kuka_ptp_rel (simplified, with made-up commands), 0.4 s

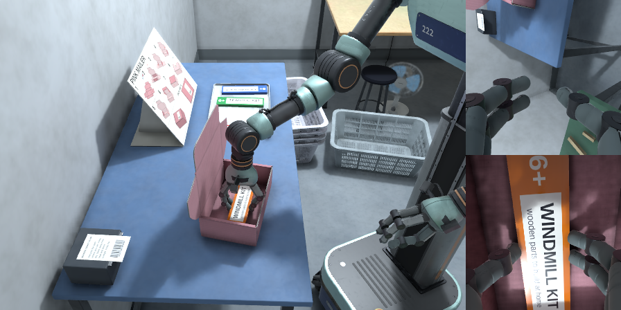R joints 36 -9 41 -3 -72 42, 594 -131 22, 7 8 -99, 80 -60 0, 47, tips 0 -31 145, 12 33 147, -12 33 146. L joints -36 22 133 23 -45 -7, 397 224 185, 72 -26 -64, -61 22 -77, 28, tips 0 23 146, 12 -22 147, -12 -22 147. Torso joints 828. Base. Camera 897 583 877, -28 -71 -65, -92 39 -2

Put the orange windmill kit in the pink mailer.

R: PTP_REL {A1 0.19, A2 0.20, A3 -0.33, A4 0.19, A5 0.14, A6 -0.13}
R: GRIP(34.1)
R: SET_thumb({thumb_x 0.0, thumb_y -28.2, thumb_z 11.6})
R: SET_index({index_x 0.0, index_y 25.7, index_z 8.4})
R: SET_middle({middle_x 0.0, middle_y 23.4, middle_z 6.9})
L: GRIP(27.9)
